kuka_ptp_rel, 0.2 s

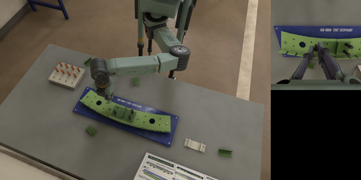R joints -40 109 79 93 70 99 123, 729 -90 972, 1 0 -100, 0 100 0, 12. Torso joints 603. Base. Camera 1084 222 1823, -45 -20 -87, -36 93 -3

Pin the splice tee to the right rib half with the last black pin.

PTP_REL {A1 -3.52, A2 -0.81, A3 -0.42, A4 0.19, A5 0.75, A6 0.43, A7 3.34}
GRIP(8.2)
